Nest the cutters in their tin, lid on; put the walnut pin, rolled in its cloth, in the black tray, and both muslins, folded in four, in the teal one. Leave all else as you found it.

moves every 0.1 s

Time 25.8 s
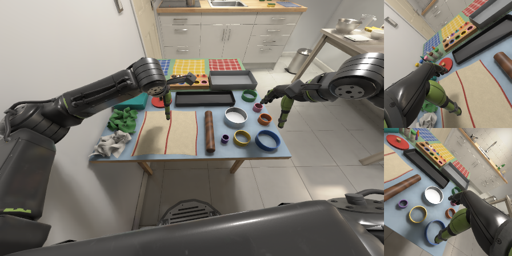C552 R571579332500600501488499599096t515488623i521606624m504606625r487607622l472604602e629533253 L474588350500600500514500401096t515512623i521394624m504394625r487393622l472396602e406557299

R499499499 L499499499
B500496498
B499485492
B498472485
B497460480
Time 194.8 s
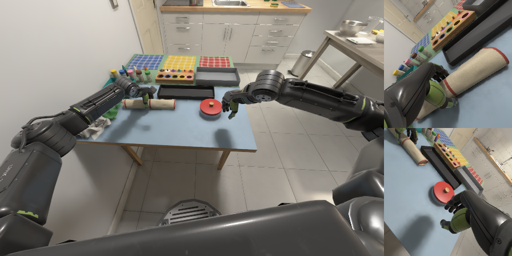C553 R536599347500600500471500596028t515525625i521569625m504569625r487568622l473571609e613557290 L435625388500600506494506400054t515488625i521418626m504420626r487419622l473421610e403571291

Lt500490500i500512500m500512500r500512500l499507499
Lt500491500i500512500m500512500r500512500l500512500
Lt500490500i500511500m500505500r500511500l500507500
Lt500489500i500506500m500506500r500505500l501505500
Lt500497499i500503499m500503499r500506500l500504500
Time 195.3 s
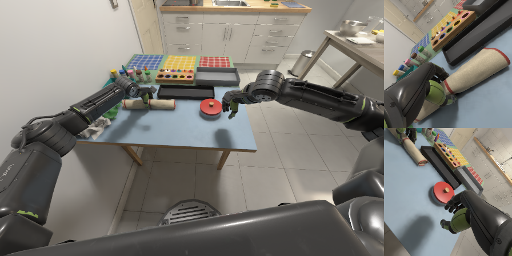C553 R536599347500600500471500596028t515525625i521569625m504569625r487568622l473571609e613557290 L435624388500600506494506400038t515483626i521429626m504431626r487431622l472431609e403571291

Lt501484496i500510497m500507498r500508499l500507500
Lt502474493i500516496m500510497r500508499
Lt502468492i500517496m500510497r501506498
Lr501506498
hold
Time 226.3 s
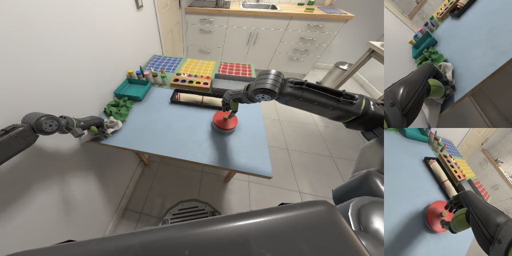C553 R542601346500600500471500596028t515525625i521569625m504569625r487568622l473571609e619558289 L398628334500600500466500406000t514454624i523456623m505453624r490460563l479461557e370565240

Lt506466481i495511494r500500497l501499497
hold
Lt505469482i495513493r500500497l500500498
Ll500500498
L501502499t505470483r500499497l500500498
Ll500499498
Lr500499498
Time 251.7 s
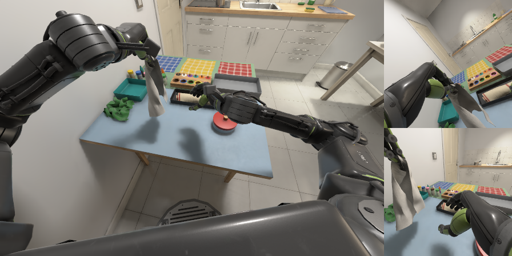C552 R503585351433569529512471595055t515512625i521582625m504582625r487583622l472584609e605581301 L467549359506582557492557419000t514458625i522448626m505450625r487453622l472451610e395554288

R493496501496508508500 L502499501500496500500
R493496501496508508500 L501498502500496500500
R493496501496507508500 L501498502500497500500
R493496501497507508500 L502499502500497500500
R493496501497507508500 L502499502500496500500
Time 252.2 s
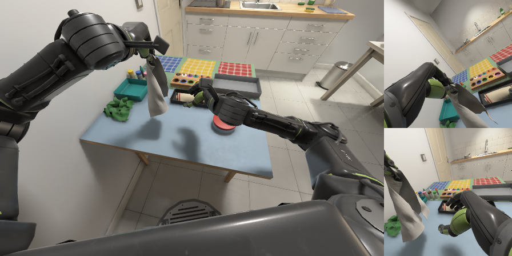C552 R499583352428560534529482594055t515512625i521582625m504582625r487583622l472584609e598585303 L468549361502582557497557418000t514458625i522448626m505450625r487453622l472451610e399553291

R494496501496507508500 L502498502500496500500
R494496500496507508500 L502498502500497500500
R493496500496507508500 L501499502501497500500
R493497501497507507500 L501499501501497500500
R494497501498506506500 L501499501500497500500
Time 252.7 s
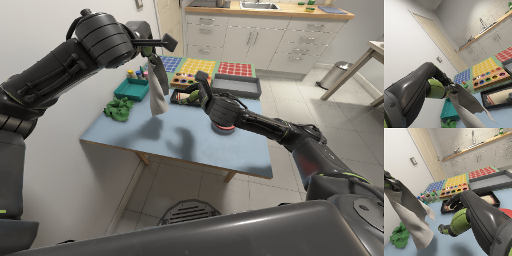C552 R495582354424551540544494590055t515512625i521582625m504582625r487583622l472584609e590591306 L468548362499582558503558418000t514458625i522448626m505450625r487453622l472451610e402552293

R496497500498504505500e492502503 L501499501
R497498499498503504500 L501499501500498500500
R498498499499503503500
R499498500499502502500
hold
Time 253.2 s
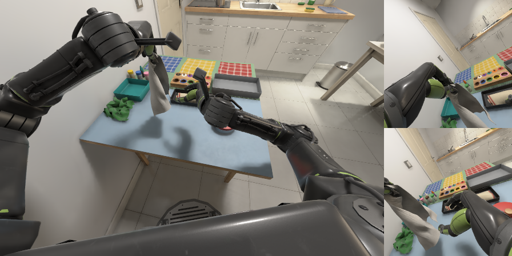C552 R494581354423547543549500587055t515512625i521582625m504582625r487583622l472584609e586592307 L469549363497582557505557418000t514458624i522447626m505450625r487453622l472451610e403552294

R499499499
hold
hold
hold
hold
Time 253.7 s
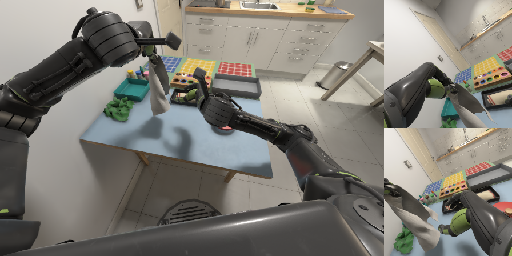C552 R494581354423547543549500587055t515512625i521582625m504582625r487583622l472584609e586592307 L469548363497582557505557418000t514458625i522447626m505450625r487453622l472451610e403552294

hold
hold
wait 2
R499499499t500505500i500495500m500496500r500495500l500494500
R498500500m500495500
R497501501i500495500m500495500r500495499l500494500
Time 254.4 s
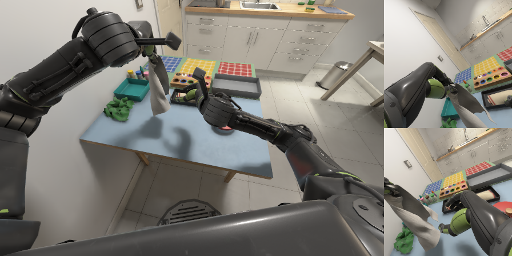C552 R493581354423547543549500587050t515514625i521580625m504580625r487580622l472581609e586592307 L469548363497582557505557418000t514458625i522447626m505450625r487453622l472451610e403552294

R495502502t500504500i500495500m500495500r500495499l500497500
R493504503i500498500m500499500r500496500
R492505504t501514497i500493499m500497499
R491505505t500506499i500496500m500498500
R490505506t501516496i500491498m500494499
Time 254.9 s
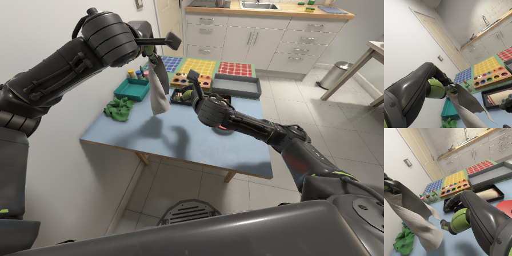C552 R490583356423547543549500587033t516525624i521572625m504574625r487574622l472576609e582594307 L469549363497582557505557418000t514458624i522447626m505450625r487453622l472451610e403552294

R489506506t499494501i500502500m500499500
R489507506m500501501 L501499499
R490507506
R490506506e492500503
R491505505
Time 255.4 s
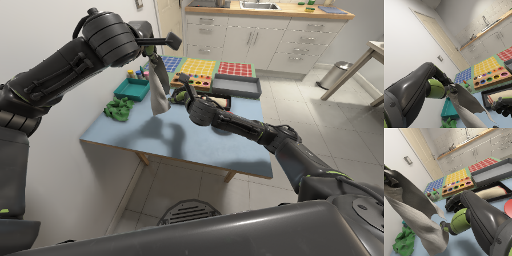C552 R483588361423547543549500587037t515521624i521573625m504573626r487574622l472576609e577595308 L469549363497582557505557418000t514458624i522447626m505450625r487453622l472451610e403552294

R492504504
R493503503 L500498499
R495503503
R497502502
R498500500
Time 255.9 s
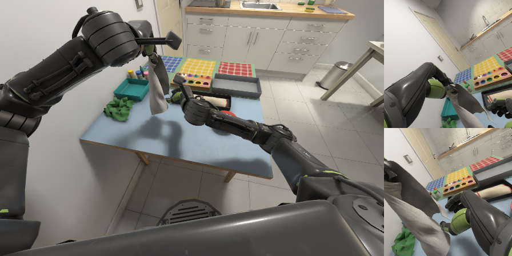C552 R480590363423547543549500587037t515521624i521573625m504573626r487574622l472576609e574596309 L469548363497582557505557418000t514458625i522447626m505450625r487453622l472451610e404552294

R499499499
hold
hold
hold
hold
hold
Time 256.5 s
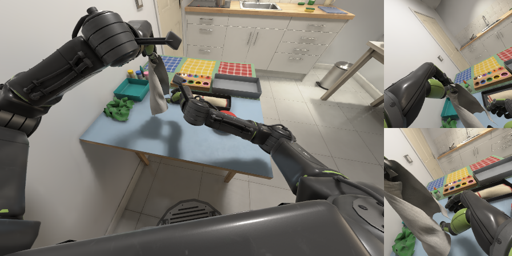C552 R480590363423547543549500587037t515521624i521573625m504573626r487574622l472576609e574596309 L469548363497582557505557418000t514458624i522447626m505450625r487453622l472451610e404552294

R499500500t500503500i500498500m500496499r500496500l500495500
R498500501t500505500i500496500m500494499r500495500l500494500
Rm500495500r500494500l500494500
R500499499t500504500i500496500m500496500r500494500l500495500
Rt500503500i500497500m500496500r500494500l500495500
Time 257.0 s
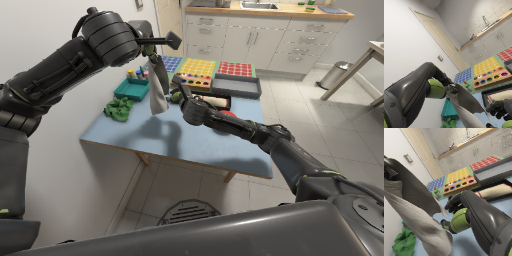C552 R479591363423547543549500587026t515526624i521568625m504567625r487567622l472569609e573596309 L469548363497582557505557418000t514458624i522447626m505450625r487453622l472451610e404552294

Rt500503500i500497500m500495500r500494500l500495500
Rt500504500i500497500m500496500r500494500l500495500
Ri500496500m500496500r500494500l500495500
Rt500504500m500495500r500494500l500495500
Rt500504500i500496500r500494500l500495500
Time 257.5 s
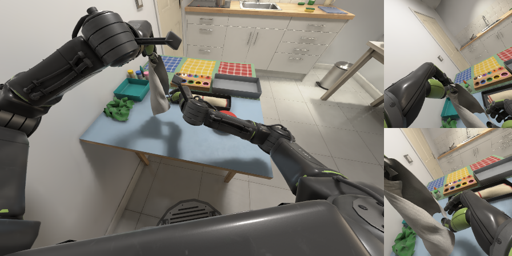C552 R479591363423547543549500587015t515531624i521563625m504560625r487557622l472561609e573596309 L469548363497582557505557418000t514458624i522447626m505450625r487453622l472451610e404552294

Rt500504500i500496500m500495500r500494500l500496500
Rt500504500m500495500r500494500l500495500
Rt500504500i500496500m500495500r500494500l500495500
Rt500504500i500496500m500495500r500494499l500495500
Rt500504500i500496500m500495500l500495500
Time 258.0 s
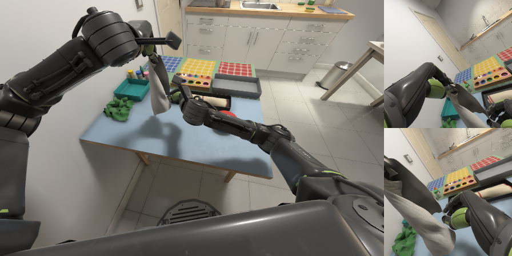C552 R479591363423547543549500587004t515536624i521558625m504553625r487549622l472554609e573596309 L469548363497582557505557418000t514458624i522447626m505450625r487453622l472451610e404552294

Rt500504500i500496500m500495500l501495500
Rt500504500i500496500m500495500
Rt500505500i500495500
Rt500506500i500495500l500499500
Ri500494499m500497499
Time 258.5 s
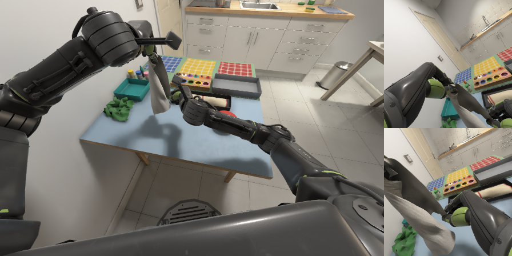C552 R479591363423547543549500587000t515538626i521554626m504550627r487547621l473549609e573596309 L469548363497582557505557418000t514458624i522447626m505450625r487453622l472451610e404552294

Rt500503499i500493498
Rt500515495i499492497m501494497
Rt503530486i498484493m501492495
Rt505542476i497477488m501489493
Rt506541475i498475488m501490494
